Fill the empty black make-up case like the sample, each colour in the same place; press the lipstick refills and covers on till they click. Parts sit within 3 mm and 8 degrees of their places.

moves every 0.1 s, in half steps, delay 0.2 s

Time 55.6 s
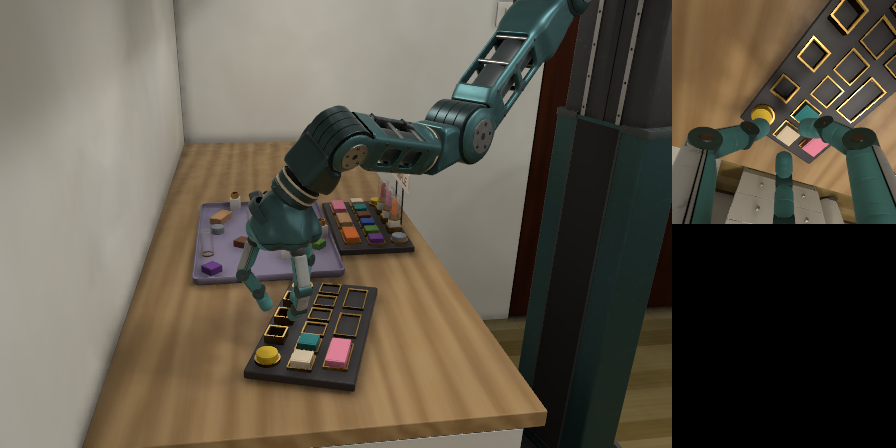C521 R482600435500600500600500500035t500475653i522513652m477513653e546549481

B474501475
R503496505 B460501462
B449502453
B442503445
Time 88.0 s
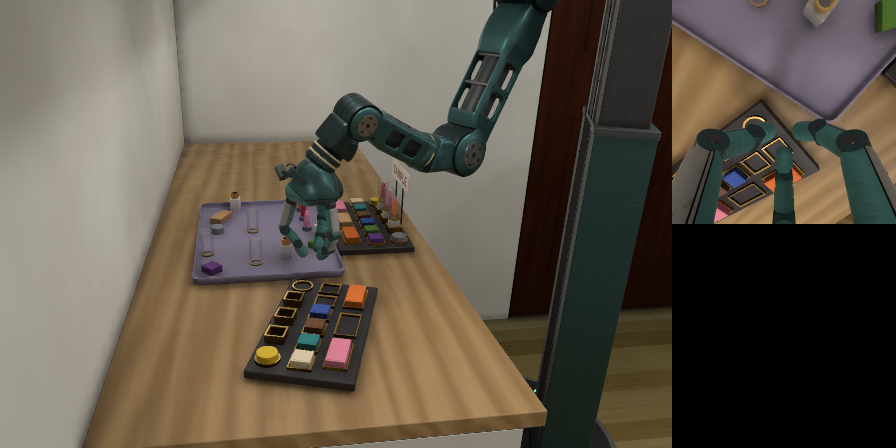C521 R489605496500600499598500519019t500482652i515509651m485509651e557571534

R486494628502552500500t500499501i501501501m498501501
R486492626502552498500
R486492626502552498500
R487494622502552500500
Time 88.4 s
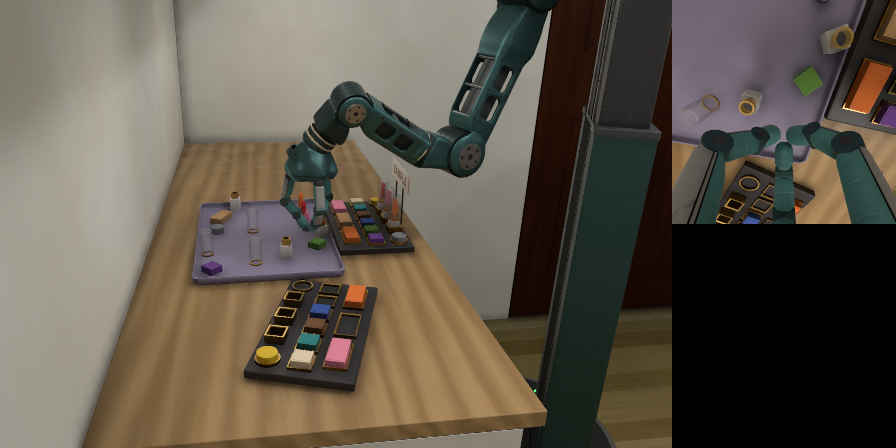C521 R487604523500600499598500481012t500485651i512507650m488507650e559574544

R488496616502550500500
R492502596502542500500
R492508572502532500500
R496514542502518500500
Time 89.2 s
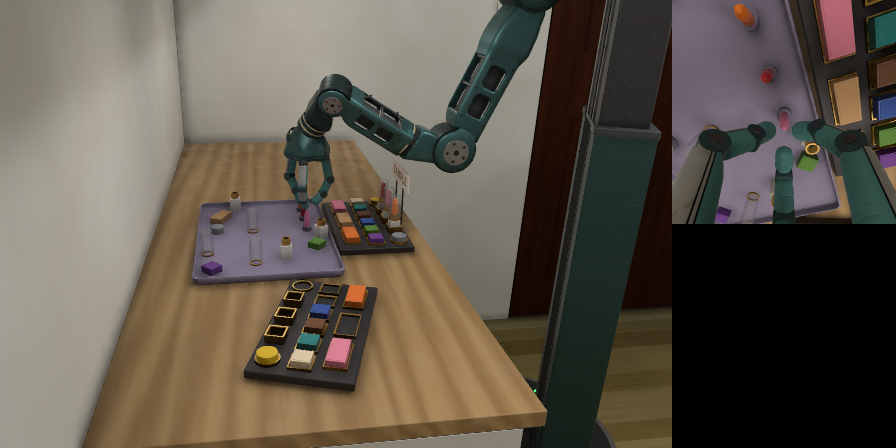C521 R484606557500600500578500437021t500482653i516509652m484509652e557575554

hold
R500526498
R500550500
R500550500
R498534500t500503500i498499500m502499500
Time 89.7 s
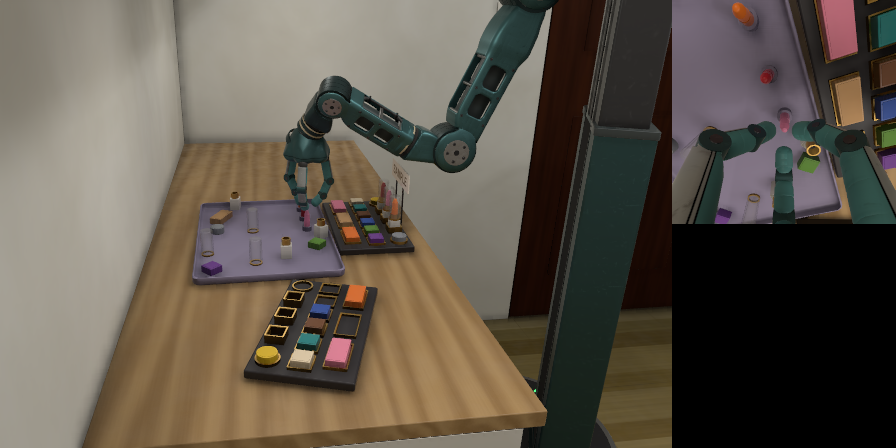C521 R484608556500600500577500436021t500482653i516509652m484509652e558575554

R500522500t500505500i496498500m504498500
R500512500t500506500
R500504500t500505500i496498500m504498500
Rt500505500i496498500m504498500
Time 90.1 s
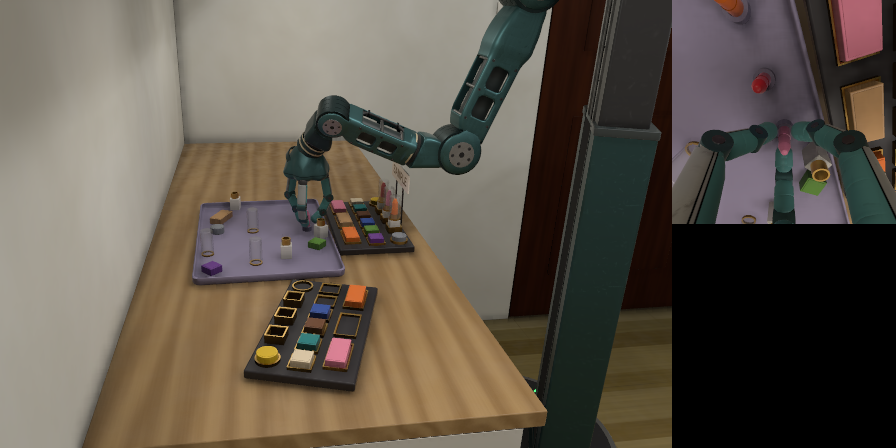C521 R484616556500600500577500437017t500484653i514508652m485509652e560576554

Rt500501500i501500500m504497500
Rt500505497i495497497m505497497
Rt500511494i487493492m512493492
Rt500513493i485491491m514492491
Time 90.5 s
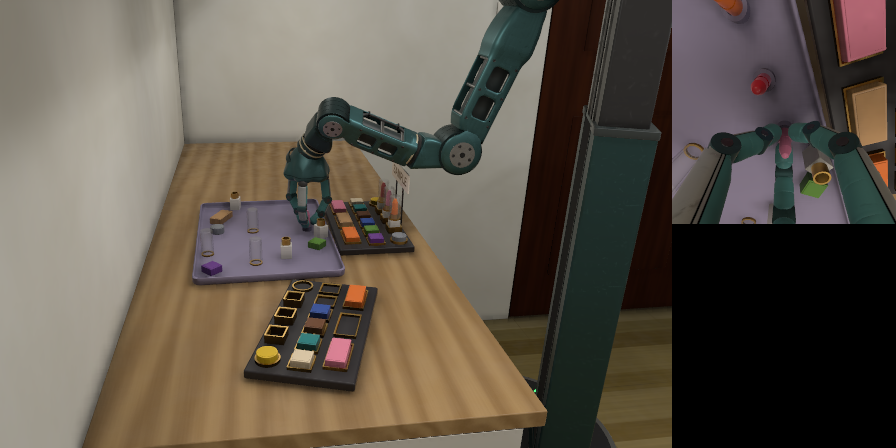C521 R484616556500600500577500437010t500488654i512507653m488507653e561576554

R500498500t500511494
R500484500t500511494
R502466498500498500500
R511448486500490498500t500512494i485491491m514492491
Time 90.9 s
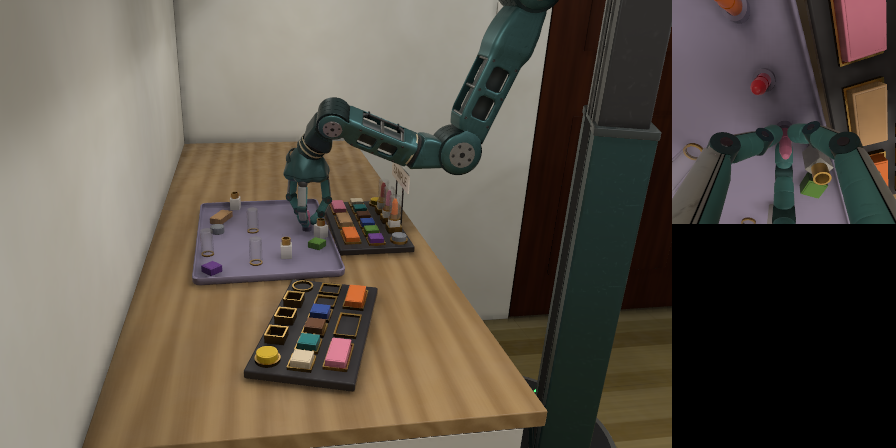C521 R484617556500600500577500437008t500489652i511507652m489506652e561576554

R523442474500482498500
R531458463500476500500t500513493i484490490m516491490
R534480460500474500500t500514492i482489489m517490489
R526494468500480500500t500515492i481489488m518490488
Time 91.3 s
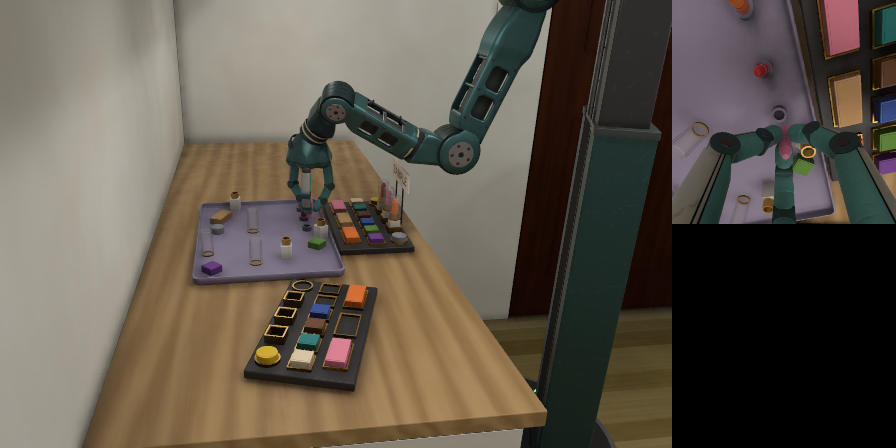C521 R486607554500600500581500442008t500489652i511507652m489506652e560576553

R514498482500488500500t500515491
R505500493500494500500m519490488
hold
hold
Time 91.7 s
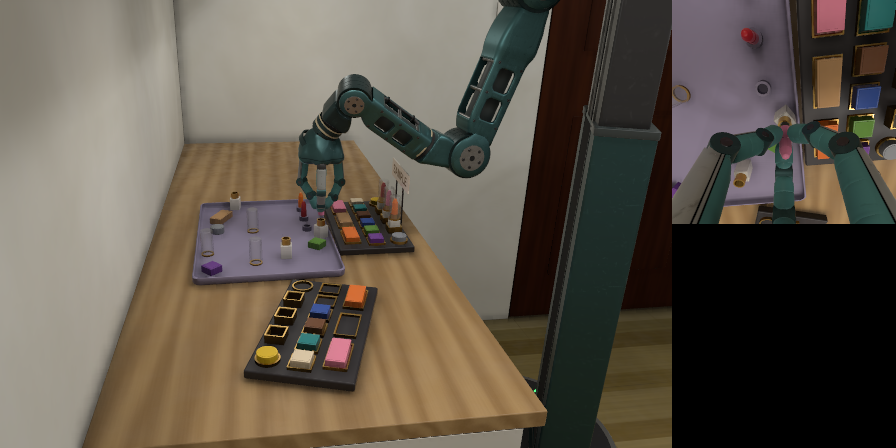C521 R491604547500600501589501455007t500490652i511506652m490506652e565577552

R498508500
R498516500498500498500
R500516500
R500512500500500500500
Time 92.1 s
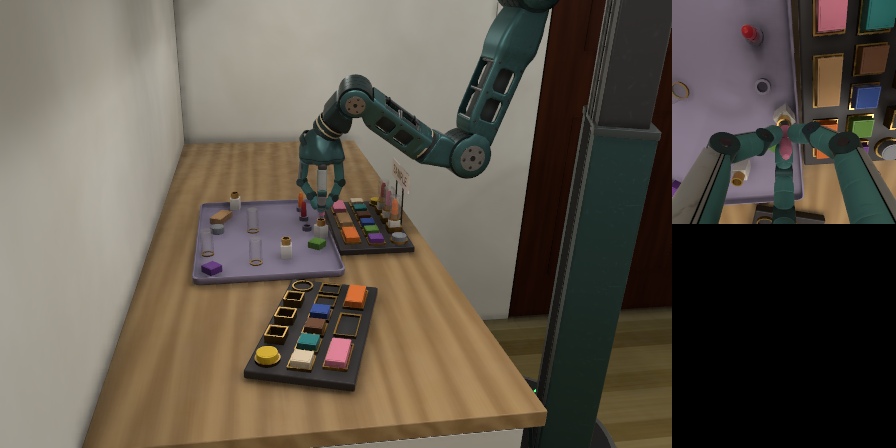C521 R491605547499600500589501455007t500490652i511506652m490506652e565577552

R500508500
R500506500
hold
hold
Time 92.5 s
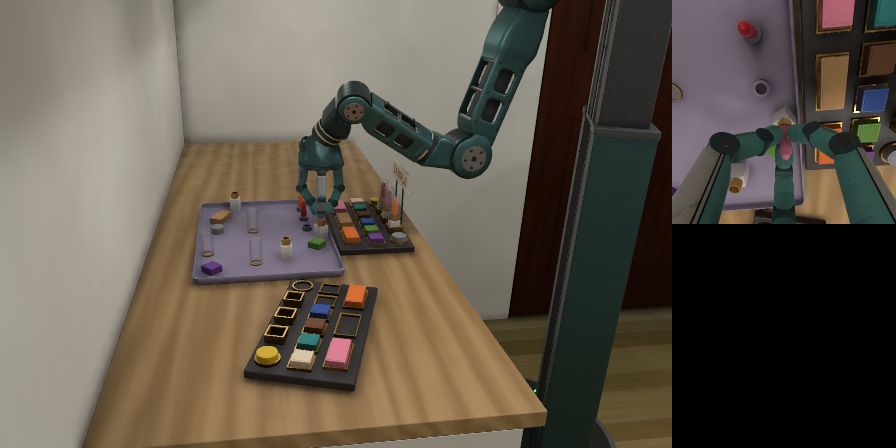C521 R491608547500600500589500455007t500490652i511506652m490506652e566577553

hold
R500508500t500516491i479487486m521489486
R500514500i478487485m521489485
R500518500m521489485
R500516500m521489485
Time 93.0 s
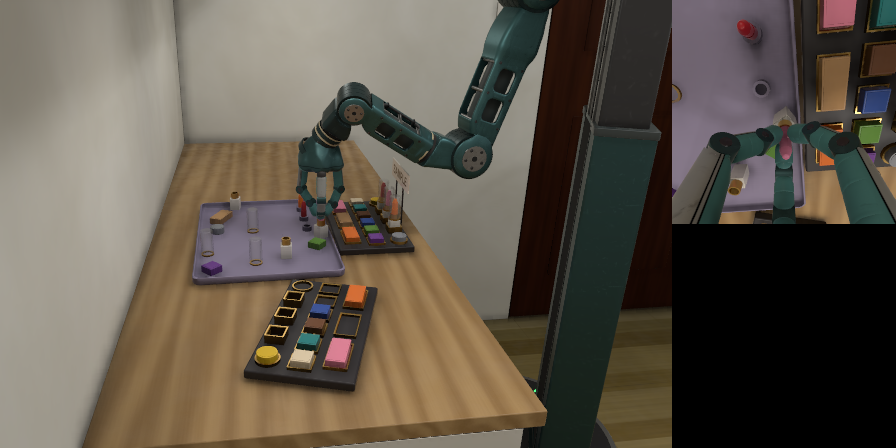C521 R491609547500600500589500455007t500490652i511506652m490506652e566577553

R502522500
R500526500
Rt500517490i479488486
hold
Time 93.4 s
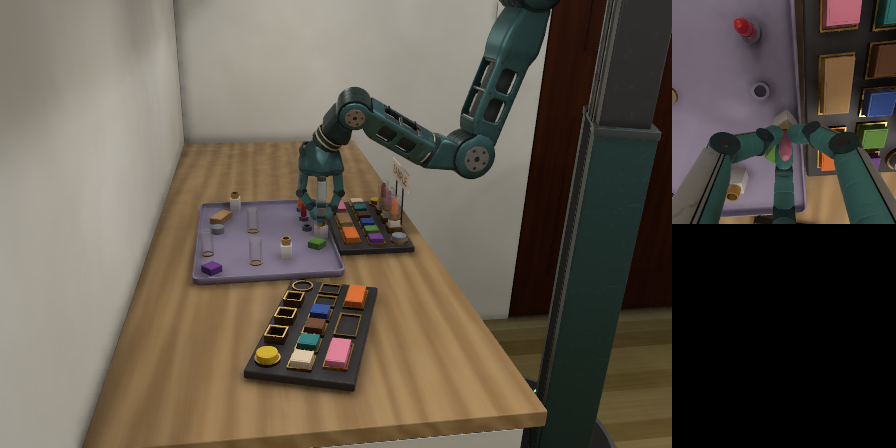C521 R491610547499600500589501455006t500490652i511506651m490506651e567578553

hold
R500510500
R502496500
R500482500
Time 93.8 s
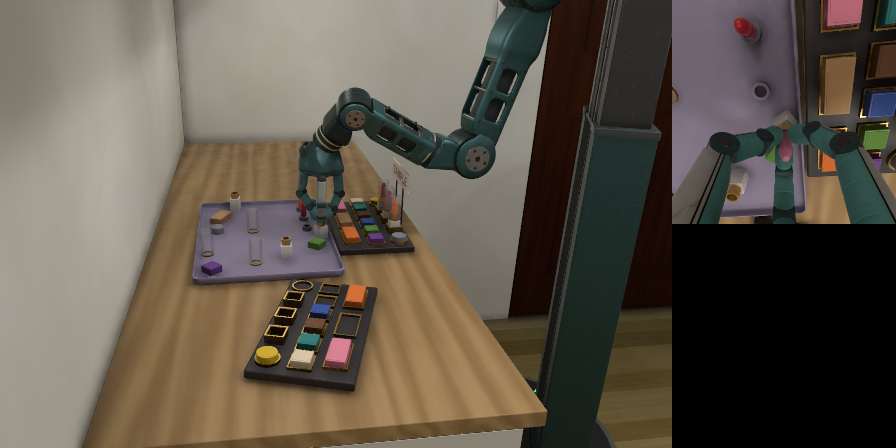C521 R491610547499600500589501455006t500490651i511506651m490506651e567578553

R499468494500498500500
R496462467500490500500
R494466436500482500500
R487474406500474500500t500514492i477487485m521488486
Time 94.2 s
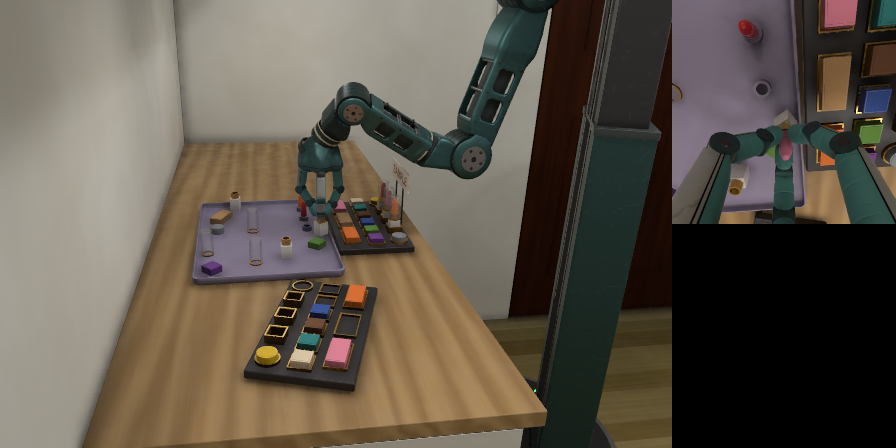C521 R491607546500600500590500456007t500491651i512507651m490506651e565577552

R484484389500468500500
R484490381500468500500t500511494i476487484
R486492381498470500500i476487483m522488485
R486492381498472500500t500509495i475487483m523488485
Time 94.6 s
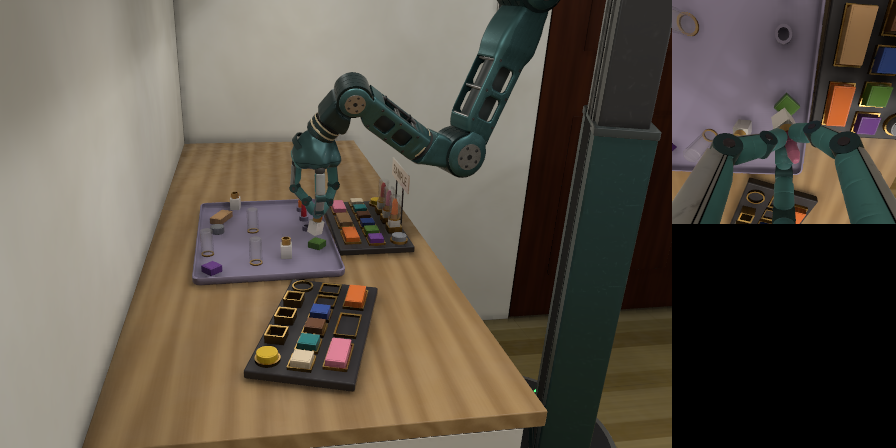C521 R488601525500600501597500475005t500495649i512507652m489506651e558574543

R486492381498472500500i475487483m523489485
R486492381500474502500i475488483m523489485
R485492383500476502500i475488483m523489485
R486492381498478500500i475488483m523490485
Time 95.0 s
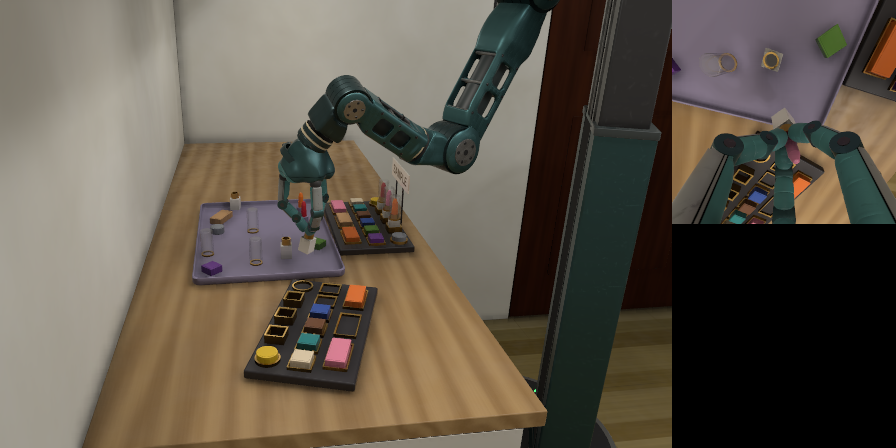C521 R486600503501600501600499494005t500495650i512507652m489506651e553569534

R486492381498478500500i474488483m524490485
R485492385498480502500t500508495i474488482m524490484
R486494393498482502500i474489483m524490485
R488502412498486500500i474489483m524491485
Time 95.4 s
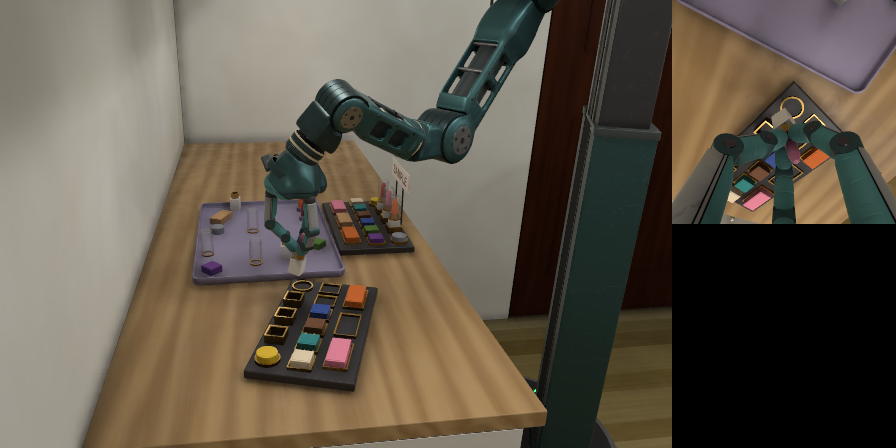C521 R482598477500600501599499511005t500495650i512507652m489506651e547560521

R490508435498490500500t500508496i474489483m524491485
R495514462i474489483m524491485
R497514485500498502500i473490483m525491485
R498510498i473490482m525492484
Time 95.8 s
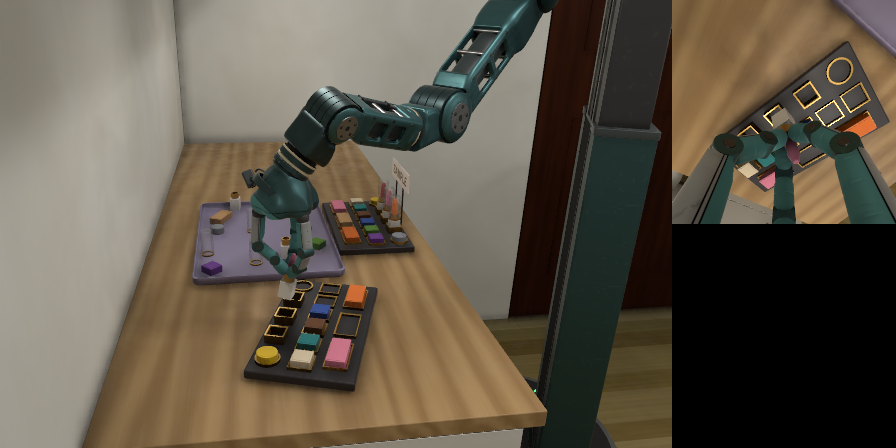C521 R480599458501600501598499522005t500495650i512507652m489506651e542547509

Ri473490482m525492484
Rt500507496i473490482m525492484
Ri473490482m525492484
R502500500i473490482m525492484
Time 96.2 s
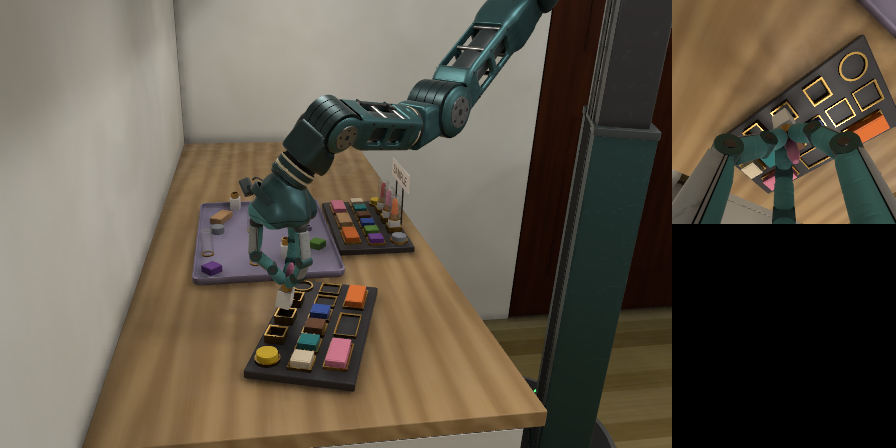C521 R480601456500600501597500523005t500495650i512507652m489506651e542546508

R505502497t500506497i473490482m526492484
R507506493i472490482m526492484
R505518495i472490482m526493484
R502526498t500506497i472490482m526493484
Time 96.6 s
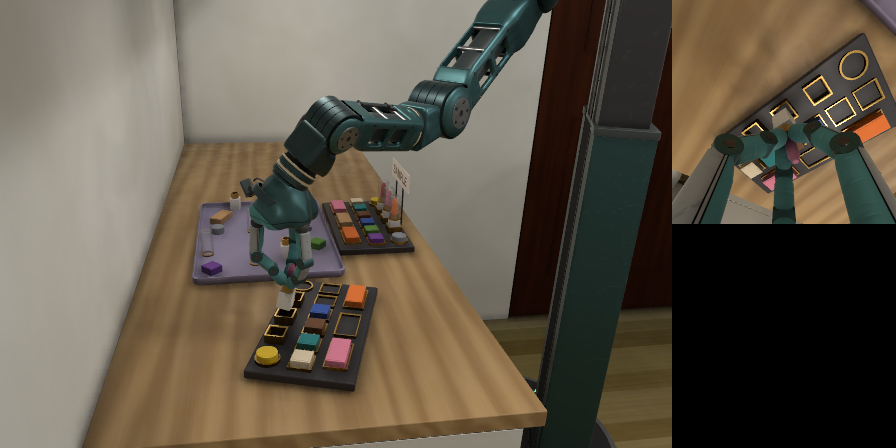C521 R480601456500600501597500523005t500495650i512507652m489506651e542546508

R500526500i472491481m526493484
R502522500t500504498i479491487m519493489
R504524501t500501499i492497496m507498497
R502524500t500499500i500500501m499500500
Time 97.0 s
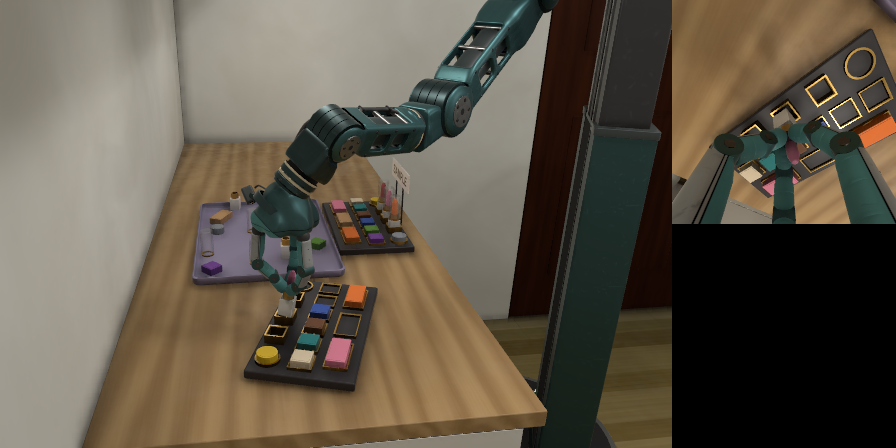C521 R480604455499600500597501523005t500495650i512507652m489506651e542546507

R502524500t500498500i501500500m499501500
Ri501500500m498501500
Rt500497501i500500499m497502501
Rt500493501i500500499m496503501
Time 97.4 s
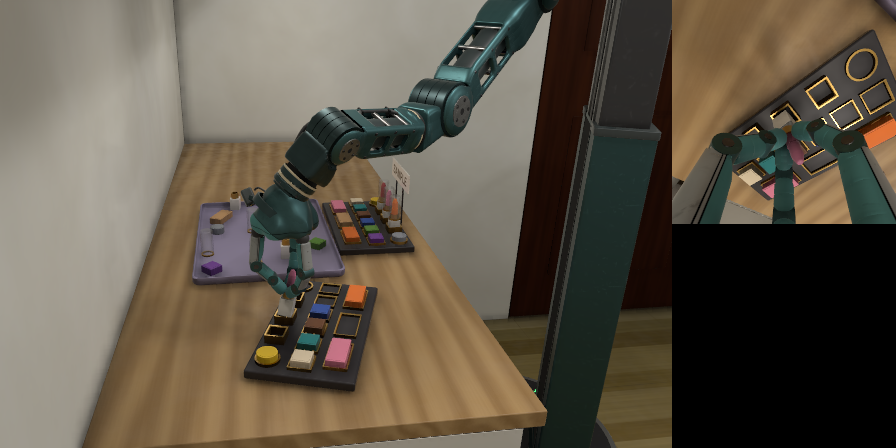C521 R480605456500600501597500523011t500493650i517510653m488507651e542546507

Rt500488503m495503501
Rt500487503i500500499m497502500
Rt500490503m500500501
Ri499499500m501499500
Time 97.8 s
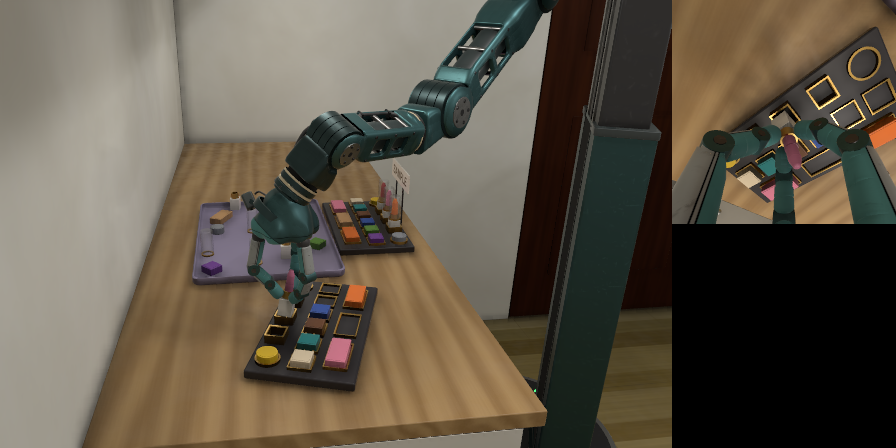C521 R481607455500600501597500523020t500485651i518510652m483510652e542546507

Rt500499501
R498498500t500502499m502499499
R494496501t500507497i495497497m507496497
Rt500503499i499499500m501499500
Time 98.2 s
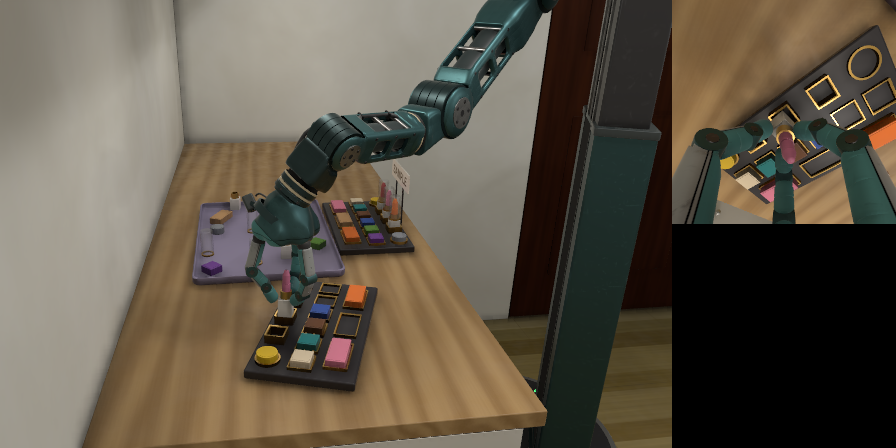C521 R481607455500600501597500523023t500479653i517510652m484509652e543546507

R498498500t500504501i498499501m502499501
Rt500498501i503502501m501499501
Ri502501501m503498501
Rt500497500m504498500
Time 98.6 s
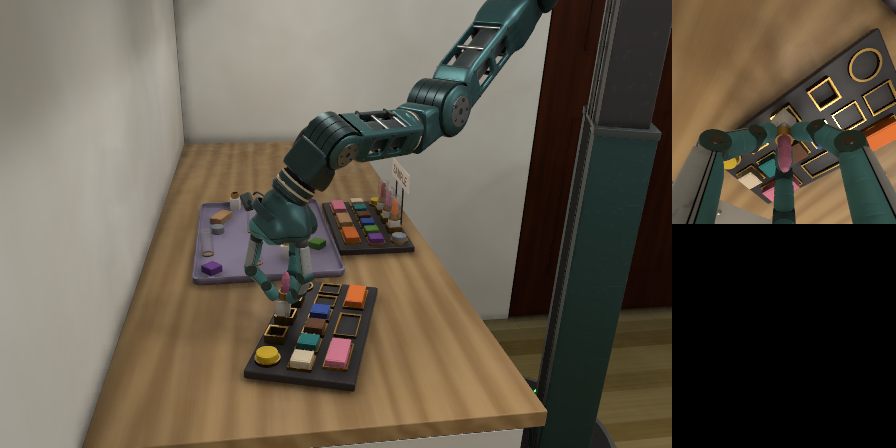C521 R480606455500600501597500523017t500483652i515509652m487508652e542545507

Rm504498500
Rm505497500
hold
Rm505497500
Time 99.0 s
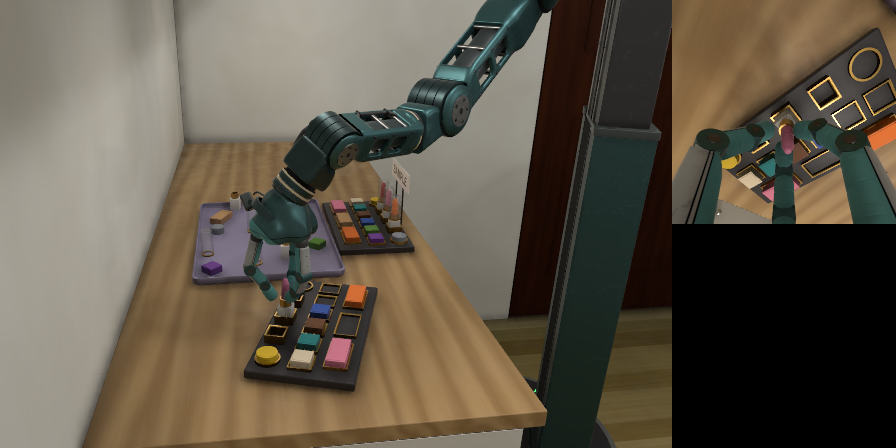C521 R480606455500600501597500523017t500480653i517510653m491505653e542545507

Rt500504499i495497498m504498498
Rt500508497i490494495m508495494
R500500502t500511495i485491492m512493491
Rt500509496
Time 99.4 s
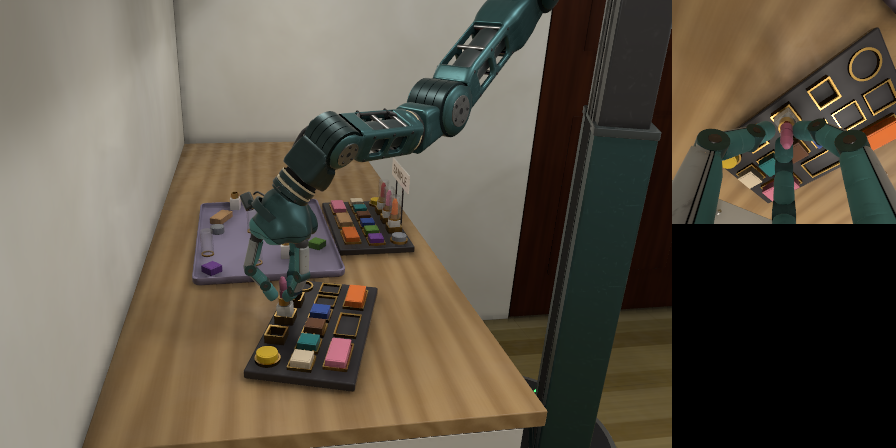C521 R480606455500600501597500523007t500484651i514508651m496502651e542545507

Rt500506498i491495496m508496495
hold
Ri490495495
R498496500t500506497m508495495
R498492500
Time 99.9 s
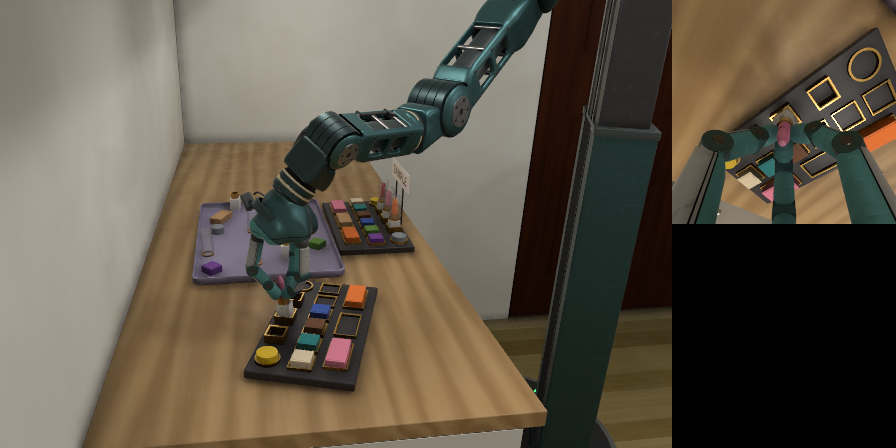C521 R480606455500600501597500523004t500486651i512507651m497502650e542545507

Rt500507497i489494494m509495494
hold
R502500500i489494494
Rt500507496m509495494
